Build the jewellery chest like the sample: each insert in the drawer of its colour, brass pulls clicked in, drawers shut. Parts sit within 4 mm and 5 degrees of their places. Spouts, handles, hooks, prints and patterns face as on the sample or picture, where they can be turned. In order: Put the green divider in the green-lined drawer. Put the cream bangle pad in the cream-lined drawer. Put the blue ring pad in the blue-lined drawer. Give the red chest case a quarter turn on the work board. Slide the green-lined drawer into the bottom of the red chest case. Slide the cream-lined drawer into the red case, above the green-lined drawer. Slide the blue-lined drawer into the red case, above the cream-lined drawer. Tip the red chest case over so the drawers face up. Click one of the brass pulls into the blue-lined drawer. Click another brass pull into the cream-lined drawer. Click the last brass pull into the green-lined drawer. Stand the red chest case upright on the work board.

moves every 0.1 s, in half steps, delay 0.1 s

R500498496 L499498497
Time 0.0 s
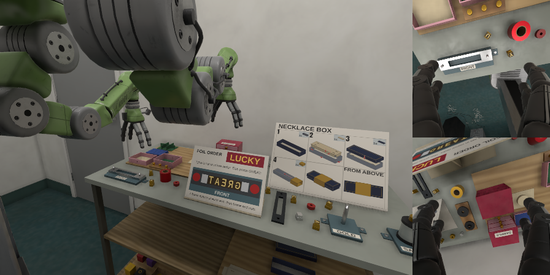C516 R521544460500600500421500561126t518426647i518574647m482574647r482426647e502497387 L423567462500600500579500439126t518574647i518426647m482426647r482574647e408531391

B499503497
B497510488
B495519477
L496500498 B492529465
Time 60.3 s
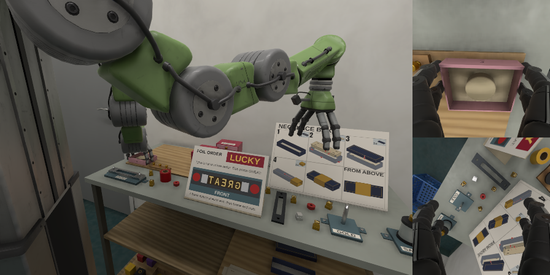C516 R587544401500600500472500596126t518426647i518574647m482574647r482426647e528498353 L411605503500600500408500540117t518567647i518434647m482434647r482566647e433556431

L503476499
L509460500500496500500
L527444504500490500500
L549434510500484500500
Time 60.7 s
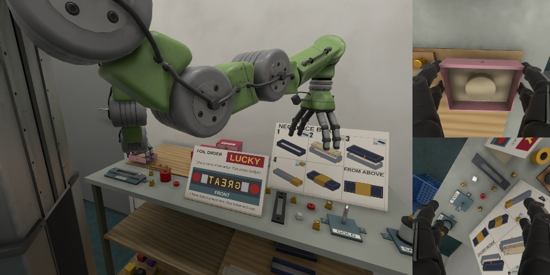C516 R587544401500600500472500596126t518426647i518574647m482574647r482426647e528498353 L414598504500600500407500537117t518567647i518434647m482434647r482566647e433554432

L571436514500476500500
L591446514498468499500
L604456514498464499500
L609462514500462500500
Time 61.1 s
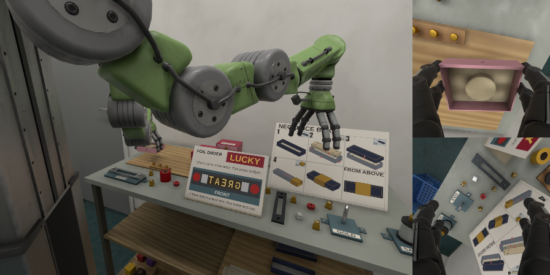C516 R587544401500600500472500596126t518426647i518574647m482574647r482426647e528498353 L432586507499600500401499516117t518567647i518434647m482434647r482566647e439548435

L609464507501460498500
L610466501501458498500
L611466495501458498500
L613468491499458497500
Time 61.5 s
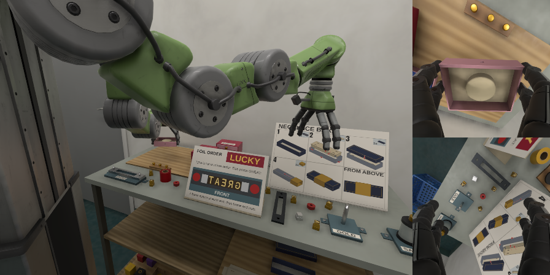C516 R587544401500600500472500596126t518426647i518574647m482574647r482426647e528498353 L456579509499600500401499486117t518567647i518434647m482434647r482566647e447540436

L611470486499460497500
L611472481501460498500
L609474474501458498500
L608474469501456498500
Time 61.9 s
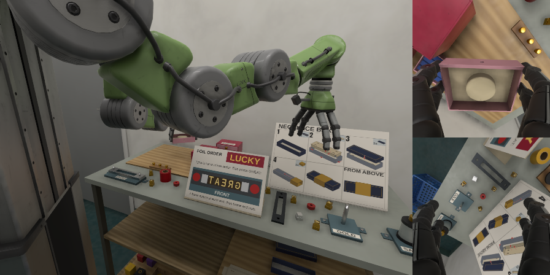C516 R587544401500600500472500596126t518426647i518574647m482574647r482426647e528498353 L477574506499600500408499460117t518567647i518434647m482434647r482566647e455533436

L606474464501458498500
L606476457501458498500
L605478452499458497500
L602480449499460497500
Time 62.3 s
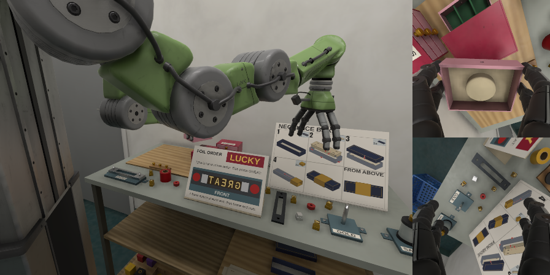C516 R587544401500600500472500596126t518426647i518574647m482574647r482426647e528498353 L503569497500600500428500431117t518567647i518434647m482434647r482566647e463526434

L599484445501460498500
L597490440501460498500
L585504441501464498500
L571524447499470497500
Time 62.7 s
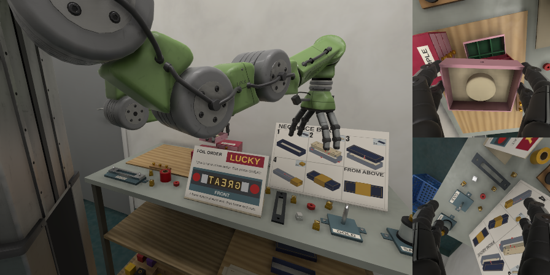C516 R587544401500600500472500596126t518426647i518574647m482574647r482426647e528498353 L524568485500600500450500413117t518567647i518434647m482434647r482566647e471521430

L549554461499478497500
L530580474500486500500
L513590486
L503586495
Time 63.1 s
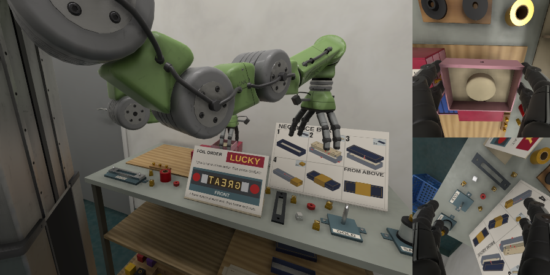C516 R587544401500600500472500596126t518426647i518574647m482574647r482426647e528498354 L532583479499600500461499408117t518567647i518434647m482434647r482566647e474527429

L496566498
L496544498501500498500
L496520498
hold
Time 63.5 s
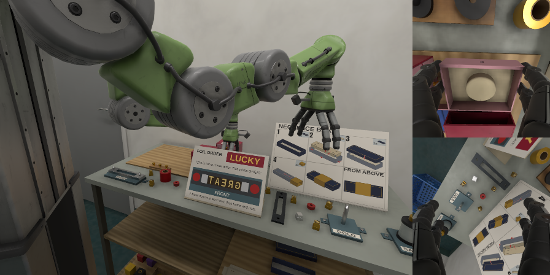C516 R587544401500600500472500596126t518426647i518574647m482574647r482426647e528498353 L532594479500600500461500408117t518567647i518434647m482434647r482566647e474532428

hold
hold
hold
L496498500
L492498503
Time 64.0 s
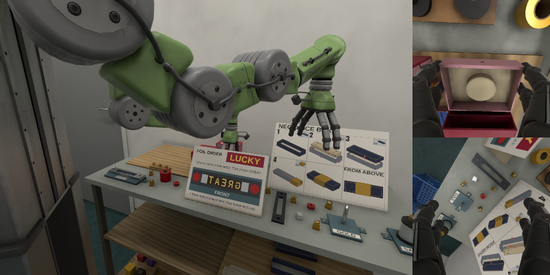C516 R587544401500600500472500596126t518426647i518574647m482574647r482426647e528498353 L532594479500600500461500408117t518567647i518434647m482434647r482566647e473532428

L488500503502500501500
L483500503
L483500503
L485500504
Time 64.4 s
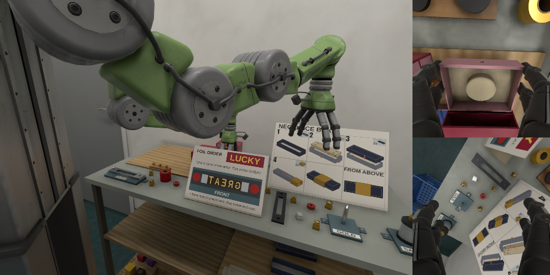C516 R587544401500600500472500596126t518426647i518574647m482574647r482426647e528498353 L529594481500600500461500408117t518567647i518434647m482434647r482566647e472533428

L485500504
L482500505
L472500509
L464498512
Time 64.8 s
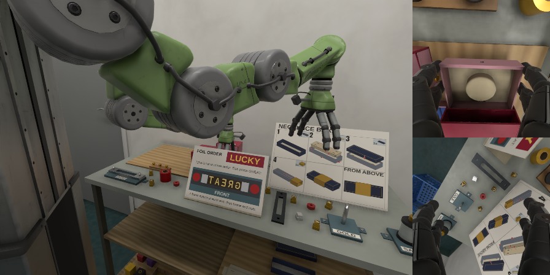C516 R587544401500600500472500596126t518426647i518574647m482574647r482426647e528498353 L525595482500600501461500408117t518567647i518434647m482434647r482566647e470534428

L466498511
L474498508
L485498504
hold
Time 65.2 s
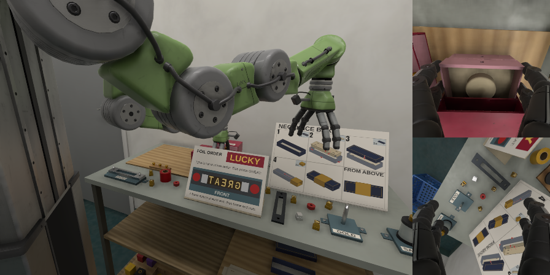C516 R587544401500600500472500596126t518426647i518574647m482574647r482426647e528498353 L520595485500600500461500408117t518567647i518434647m482434647r482566647e467534428

Lt500491502i500516503m500513503r500486503
hold
Lt500493501i500512502m500510502r500489502
Lt500498501i500504501m500503501r500496501
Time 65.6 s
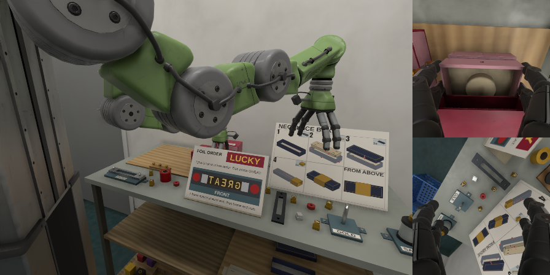C516 R587544401500600500472500596126t518426647i518574647m482574647r482426647e528498353 L520595485500600501461500408118t518568647i518434647m482433647r482567647e467534428

L500498496t500501500i500499500m500499500r500501500
Lt500501500i500499500m500499500r500501500
L499498497t500501500i500499500m500499500r500502500
Lt500502500i500498500m500498500
L499496497t500505500i500495500m500495500r500504500
L502488496i500495500m500496500r500504500
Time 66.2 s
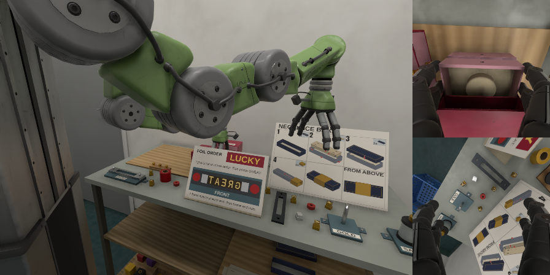C516 R587544401500600500472500596126t518426647i518574647m482574647r482426647e528498353 L520595485500600501461500408124t518571647i518431647m482430647r482570647e467534428

L504478495
L504458497500498500500
L496440498500492500500
L477426507500482500500m500499500
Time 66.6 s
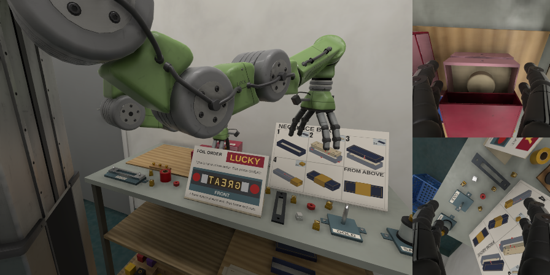C516 R587544401500600500472500596126t518426647i518574647m482574647r482426647e528498353 L521587484500600501463501407126t518575647i518426647m482427647r482574647e467530428

L456424519500470500500
L435432535500454500500
L422448547500442500500e481478522
L423464561500432500500e486486533
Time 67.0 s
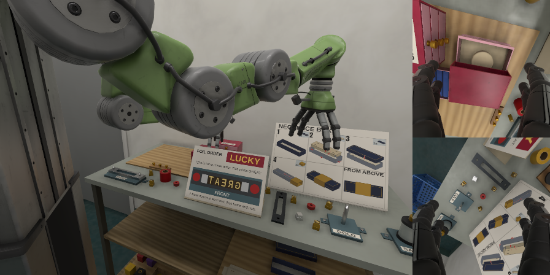C516 R587544401500600500472500596126t518426647i518574647m482574647r482426647e528498354 L508573492500600501494501400126t518575647i518426647m482425647r482574647e463524430

L433476572500426500500e492484545
L448484582499424502500e499478557
L463494587500424500500
L482502593502424501500
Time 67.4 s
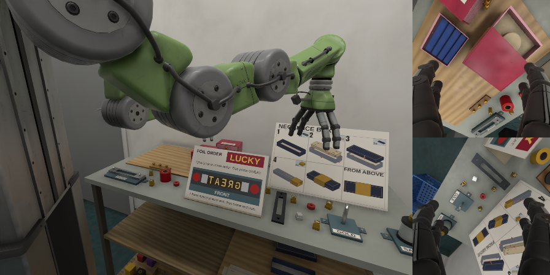C516 R587544401500600500472500596126t518426647i518574647m482574647r482426647e528498353 L497570509500600499548499412126t518575647i518426647m482426647r482574647e462519441

L496512598502426501500
L510528596503432499500
L521546587504440500500
L523566568504454500500
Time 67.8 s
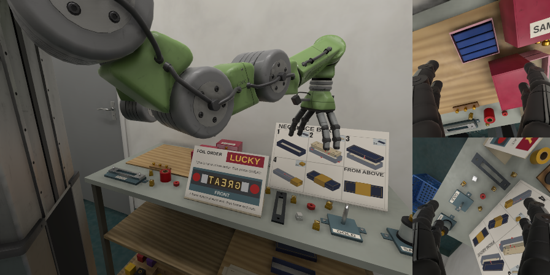C516 R587544401500600500472500596126t518426647i518574647m482574647r482426647e528498353 L498576529500600498585499447126t518575647i518426647m482426647r482574647e467513459

L520582547504470500500
L513588524504484500500
L507580508504494500500
L503560499
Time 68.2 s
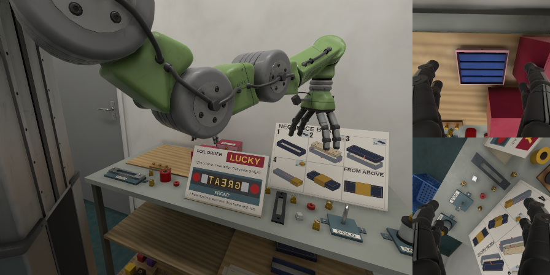C516 R587544402500600500472500596126t518426647i518574647m482574647r482426647e528498353 L501592537499600499592500461126t518575647i518426647m482426647r482574647e471514468

L502536496
L502516496
Re503496504 L500504496e500520496
hold
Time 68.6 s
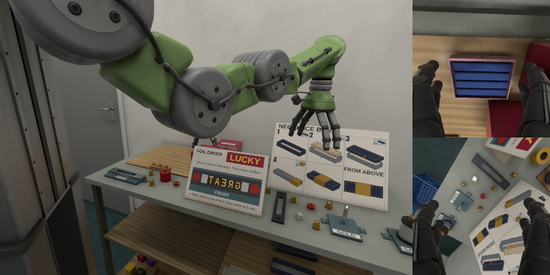C516 R587544401500600500472500596126t518426647i518574647m482574647r482426647e528498353 L501599537499600500592500460126t518575647i518426647m482426647r482574647e471517468

hold
L499502497501500498500
L498514495
L498522495
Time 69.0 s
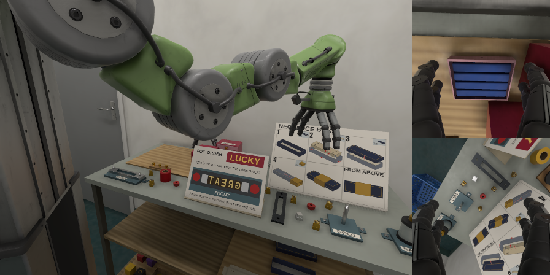C516 R587544401500600500472500596126t518426647i518574647m482574647r482426647e528497353 L501600537500600500592500460126t518575647i518426647m482426647r482574647e471519468

L498528495
L498526495
L498518495t500497500i500503500m500503500r500497500
Lt500491500i500508500m500509500r500495500
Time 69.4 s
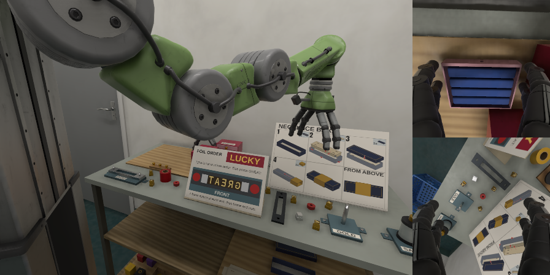C516 R587544401500600500472500596126t518426647i518574647m482574647r482426647e528497353 L501606537500600500592500460126t518574647i518426647m482426647r482574647e472520469

L497498496t500490500i500504500m500510500r500495500
Lt500497499i500504499m500503499r500496499
Lt500502500i500501500r500499500
Lt500499501i500507502m500507502r500495502
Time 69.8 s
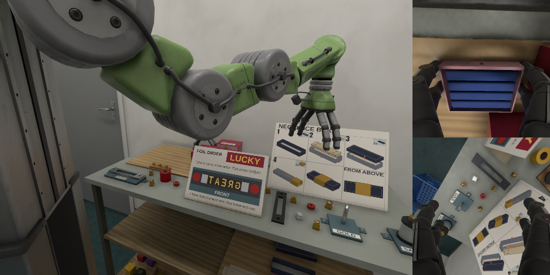C516 R587544401500600500472500596126t518426647i518574647m482574647r482426647e528497353 L501607537500600500592500460121t518569647i518432646m482432646r482569646e472520469

Lt500493502i500512503m500512503r500488503
Lt500490503i500516504m500516504r500484504
L498496495i500514503m500514503r500484504
Lm500514503
L497494492
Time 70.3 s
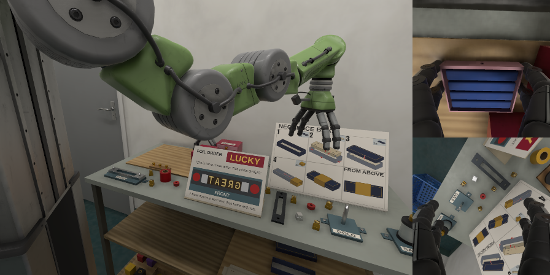C516 R587544401500600500472500596126t518426647i518574647m482574647r482426647e528497353 L501607537500600500592500460117t518568648i518434647m482434647r482567647e472519469

L497494492500498500500
hold
hold
hold
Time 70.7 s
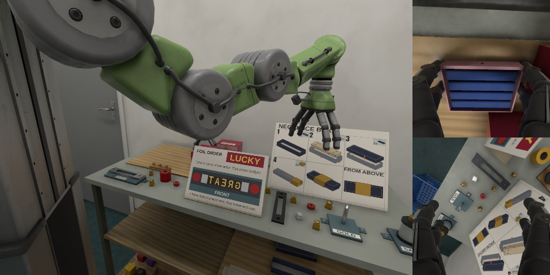C516 R587544401500600500472500596126t518426647i518574647m482574647r482426647e528497353 L501607537500600500592500461117t518568648i518434647m482434647r482567647e472520469

L497488496
L497476496
L498452495
L498428495
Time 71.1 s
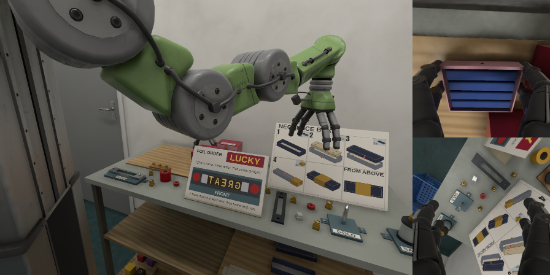C516 R587544401500600500472500596126t518426647i518574647m482574647r482426647e528497353 L501600537500600500592500461117t518568648i518434647m482434647r482567647e471519467

L498402495500502500500e496480489
L498388490500504500500e498488490
L501386478500510500500
L503396461498522499500
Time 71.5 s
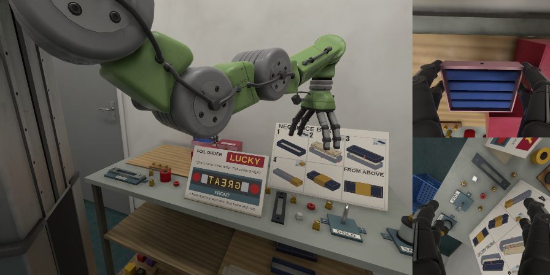C516 R587544401500600500472500596126t518426647i518574647m482574647r482426647e528497353 L502580535500600501591500458117t518568648i518434647m482434647r482567647e470517463

L507412439497538501500
L514430418497554501500
L525448401497566501500
L531462393497574501500
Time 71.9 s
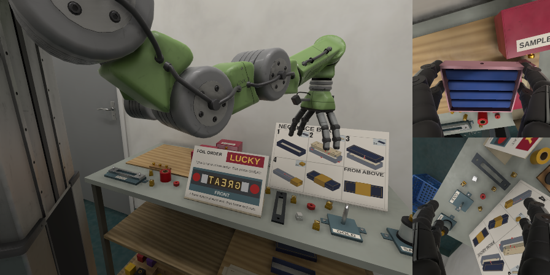C516 R587544401500600500472500596126t518426647i518574647m482574647r482426647e528497353 L505565519501600501569500428117t518568648i518434647m482434647r482567647e468516451

L541474391497578501500
L549482392497580501500
L557492399497578501500
L565500405497578501500
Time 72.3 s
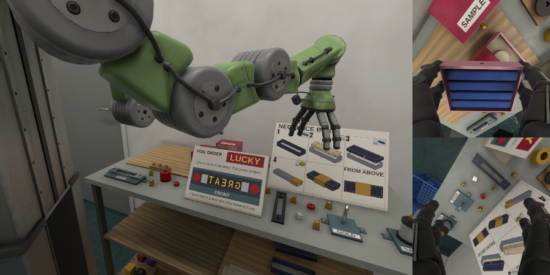C516 R587544401500600500472500596126t518426647i518574647m482574647r482426647e528497353 L516561495500600501512501401117t518568648i518434647m482434647r482567647e469518437

L568516413497576501500
L568532422498570499500
L556556438498554499500
L540576457498536499500
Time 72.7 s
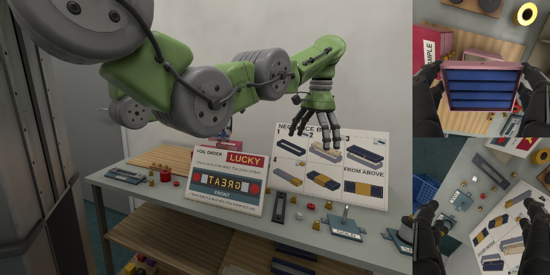C516 R587544401500600500472500596126t518426647i518574647m482574647r482426647e528497353 L530570480500600500467500406117t518568648i518434647m482434647r482567647e473524430

L523584475498520499500
L508580488
L500562496501502498500
L497538496
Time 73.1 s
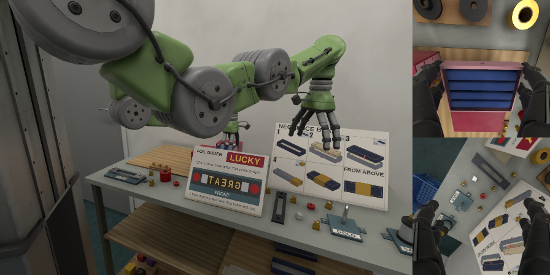C516 R587544401500600500472500596126t518426647i518574647m482574647r482426647e528497353 L532585478500600499461499408117t518568648i518434647m482434647r482567647e474533428

L499514497
L499502497500500500500
Re504496502 Le505508504
hold
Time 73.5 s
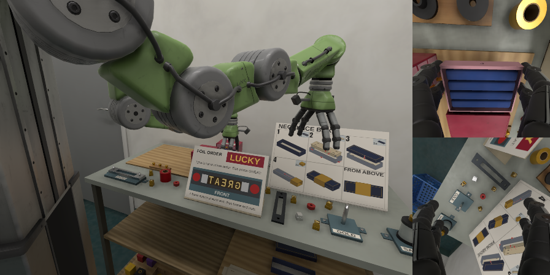C516 R587544401500600500472500596126t518426647i518574647m482574647r482426647e528497353 L532587478500600499461500408117t518568648i518434647m482434647r482567647e474535428

hold
hold
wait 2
L498498499
hold
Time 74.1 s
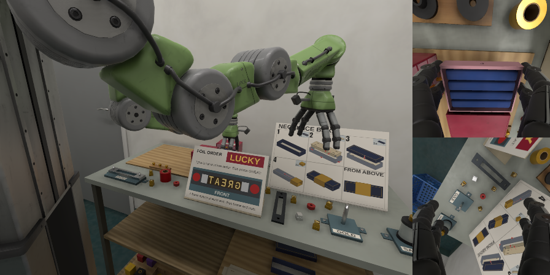C516 R587544401500600500472500596126t518426647i518574647m482574647r482426647e528497353 L532587478500600499461500408117t518568648i518434647m482434647r482567647e474535428

hold
hold
L499498497
L502498496
L505498498
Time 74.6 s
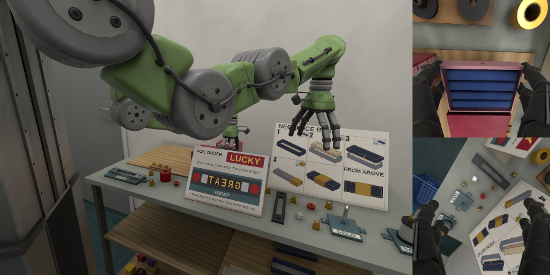C516 R587544401500600500472500596126t518426647i518574647m482574647r482426647e528497353 L533587479500600499461500408117t518568648i518434647m482434647r482567647e474535429

L507498499501500498500
L500498500
L493500501
L488500503
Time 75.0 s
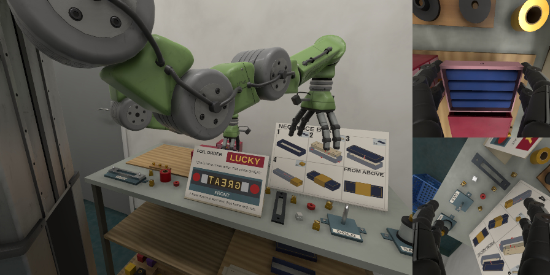C516 R587544401500600500472500596126t518426647i518574647m482574647r482426647e528497353 L532588479501600500461500408117t518568648i518434647m482434647r482567647e474535429

L485500504
L483500503
L480500504
L472500509
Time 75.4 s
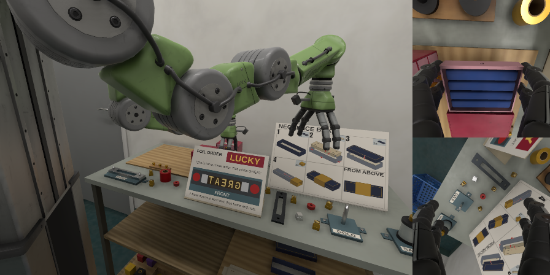C516 R587544401500600500472500596126t518426647i518574647m482574647r482426647e528497353 L529588481501600500461500408117t518568648i518434647m482434647r482567647e472536429

L465498512
L466498511
L472496509
L483498503
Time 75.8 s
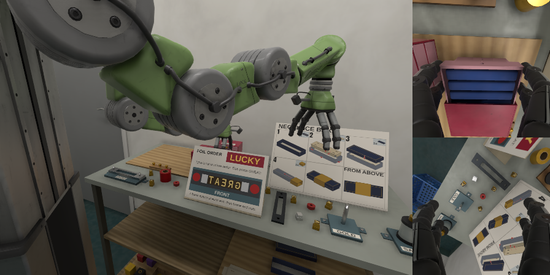C516 R587544401500600500472500596126t518426647i518574647m482574647r482426647e528497353 L523588483501600500461500408117t518568648i518434647m482434647r482567647e469537428

hold
hold
hold
hold
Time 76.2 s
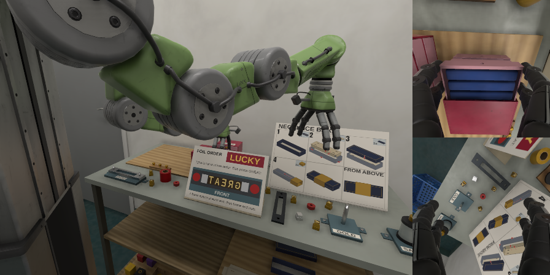C516 R587544401500600500472500596126t518426647i518574647m482574647r482426647e528497353 L522588484501600500461500408118t518568648i518433647m482434647r482568647e468537428

Lt500496501i500507502m500507502r500493502
Lt499500500i500500501m500500501r500500501
Lt500501500i500499500m500499500r500501500
Lt500502500i500499500m500499500r500501500
L501498498t500502500i500499500m500499500r500502500
L504498497t500502500i500498500m500498500r500502500
L513496491t500503500i500497500m500497500r500503500
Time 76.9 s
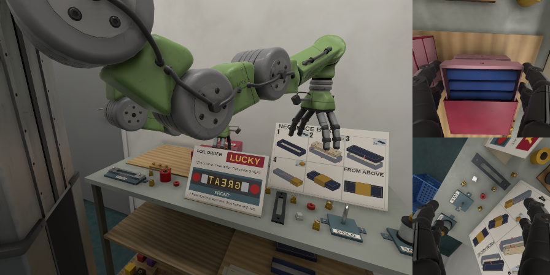C516 R587544401500600500472500596126t518426647i518574647m482574647r482426647e528497353 L523588483501600500461500408125t518571647i518430647m482430647r482571647e469537429

L528496482501502503500i500497500m500496500
L547498476502502505500i500497500
L556500471502500505500m500498500r500501500
L547516476503500504500
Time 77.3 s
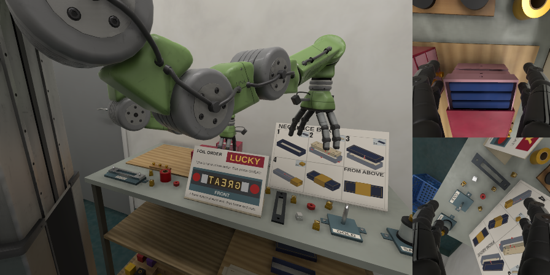C516 R587544401500600500472500596126t518426647i518574647m482574647r482426647e528497353 L532588479498600500460500408126t518574647i518427647m482427647r482573647e475535429

L530534483
L513548491
L503554495500500500500t500498500i500502500m500503500r500497500
L497544496t500492500i500508500m500508500r500492500
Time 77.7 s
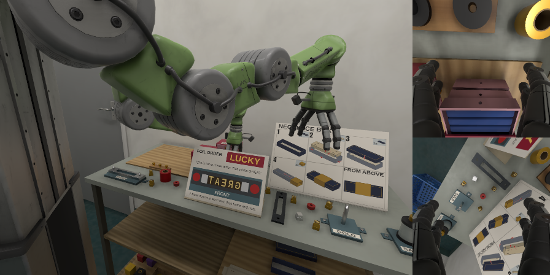C516 R587544401500600500472500596126t518426647i518574647m482574647r482426647e528497353 L536598477496600501460499408126t518573647i518427647m482427647r482573647e477537429

L496528498t500489499i500511499m500511499r500489499
L499514497t500490499i500510499m500510499r500490499
L499502497t500492499i500510499m500511499r500490499
Lt500494500i500504500m500505500r500495500
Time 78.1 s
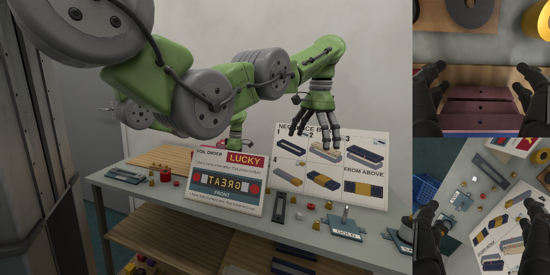C516 R587544401500600500472500596126t518426647i518574647m482574647r482426647e528497353 L536602477497600501460500408104t518560647i518440647m482441646r482560647e477539429

Lt500495500i500505500m500506500r500495500
Li500502500m500502500r500498500
L494498499t500502501i500509501m500509501r500491501
L488498501t500503500i500502500m500502500r500498500
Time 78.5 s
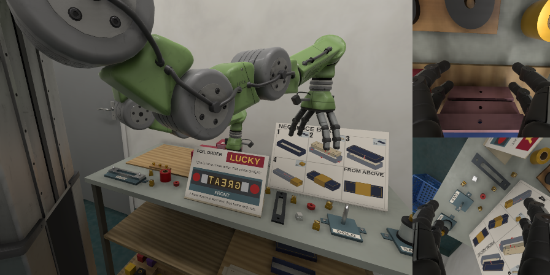C516 R587544401500600500472500596126t518426647i518574647m482574647r482426647e528497353 L536602478497600501460500408095t518556647i518445647m482446647r482554647e477539429

L477498507t500497500i500502500r500499500
L468496511i500504500m500504500r500496500
L463496513t500498500i500500499m500499500r500501500
L458496513t500499500i500499500r500501500
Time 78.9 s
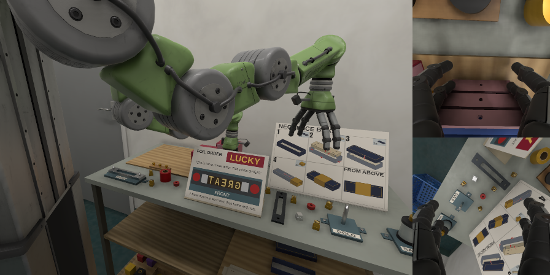C516 R587544401500600500472500596126t518426647i518574647m482574647r482426647e528497353 L529602480497600501460500408089t518554647i518449647m482449647r482552647e473540428

L457496515m500497500
L457496515
L459496516
L463498513
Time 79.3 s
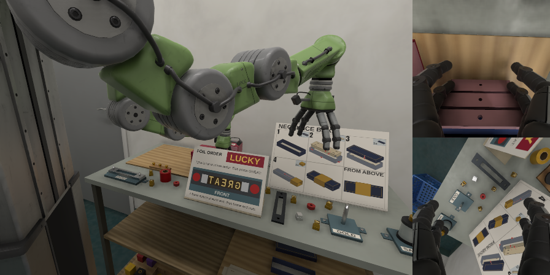C516 R587544401500600500472500596126t518426647i518574647m482574647r482426647e528497353 L521602484497600501460500408091t518554647i518447647m482447647r482553647e469541428

L472498509
L480498504
hold
hold
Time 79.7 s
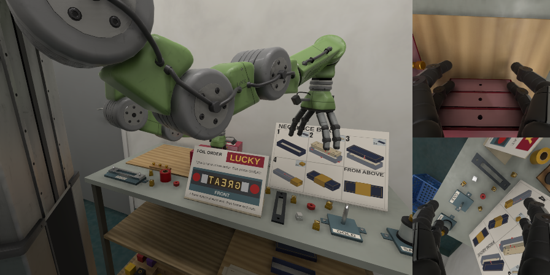C516 R587544401500600500472500596126t518426647i518574647m482574647r482426647e528497353 L517602485497600501460500408091t518554647i518447647m482447647r482553647e467542428

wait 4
L501498498
hold
hold
hold
L502494496
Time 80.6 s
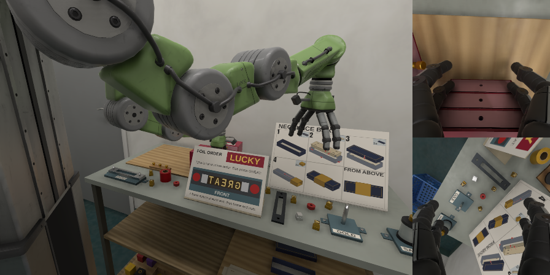C516 R587544401500600500472500596126t518426647i518574647m482574647r482426647e528497353 L517602486497600501460500408091t518554647i518447647m482447647r482553647e467542428

L504486495
L507464494503500504500
L505442494503500508500
L502422496508500517500
